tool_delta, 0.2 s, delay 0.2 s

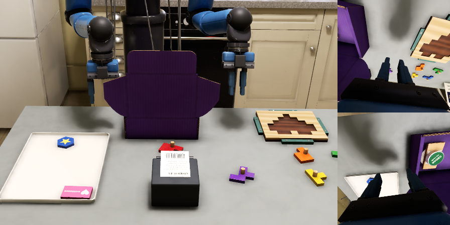R -198 628 1194, 1 99 -15, 100 0 10, 68. L 222 595 1192, 0 94 -34, 100 0 0, 24. Base. Camera 737, 1 49 87, 100 -1 0

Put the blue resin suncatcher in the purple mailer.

R455415540499511491500 L499501501500500500500 B500500500
